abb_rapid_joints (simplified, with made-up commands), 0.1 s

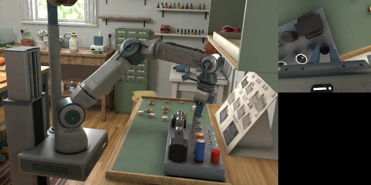R joints -31 43 -62 74 35 93 167, 596 -18 92, -16 5 -99, 25 97 1, 25. Torso joints 363. Base. Camera 545 -1118 496, -16 95 -28, 98 17 4
MoveAbsJ [-31.0,42.8,-61.6,74.0,35.2,93.3,167.5], v10, fine, tool0;
g_MoveTo 24.6;
Set_torso [362.9];
Set_base [0.0,0.0,0.0];

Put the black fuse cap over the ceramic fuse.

MoveAbsJ [-31.0,42.9,-61.6,74.2,35.3,93.1,167.6], v10, fine, tool0;
g_MoveTo 21.2;
Set_base [0.1,0.0,0.0];
